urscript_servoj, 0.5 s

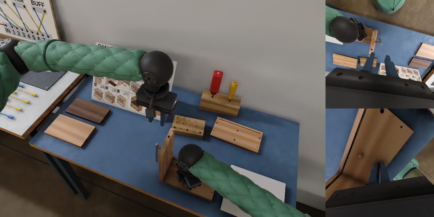R joints 52 49 -78 124 59 -89 -62, 564 -164 35, 0 0 -100, -71 -71 0, 6. L joints 84 28 -78 120 90 -100 -89, 596 -30 339, -1 0 -100, 0 100 0, 30. Torso joints 754. Base. Camera 181 -216 931, 60 24 -76, 37 -93 0
servoj([0.9044, 0.8593, -1.3602, 2.1648, 1.0367, -1.5514, -1.0901]) # right
rq_move(241) # right
servoj([1.4708, 0.4856, -1.3658, 2.0907, 1.5748, -1.7536, -1.5474]) # left
rq_move(186) # left
set_torso([0.754])
set_base([0.000, 0.000, 0.0000])

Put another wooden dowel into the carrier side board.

servoj([0.9053, 0.8588, -1.3619, 2.1641, 1.0405, -1.5578, -1.0897]) # right
rq_move(217) # right
servoj([1.4719, 0.4855, -1.3647, 2.0916, 1.5762, -1.7545, -1.5463]) # left
set_base([0.000, 0.000, -0.0001])
